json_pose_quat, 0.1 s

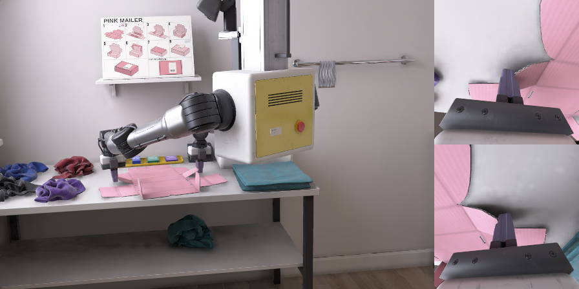R 563 -155 27, 2 4 -100, -37 -93 -5, 0. L 700 189 30, -2 -5 -100, -37 -93 5, 0. Base. Camera -1128 1145 591, 75 -63 -21, -64 -76 -3
{"right": {"position": [0.563, -0.155, 0.027], "rotation": [0.023, -0.981, 0.190, -0.005], "gripper": 0.000}, "left": {"position": [0.700, 0.189, 0.030], "rotation": [0.025, 0.981, -0.190, -0.006], "gripper": 0.000}, "base": [0.000, 0.000, 0.000]}

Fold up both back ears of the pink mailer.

{"right": {"position": [0.567, -0.141, 0.046], "rotation": [0.024, -0.981, 0.190, -0.005]}, "left": {"position": [0.696, 0.177, 0.049], "rotation": [0.026, 0.981, -0.192, -0.007]}}
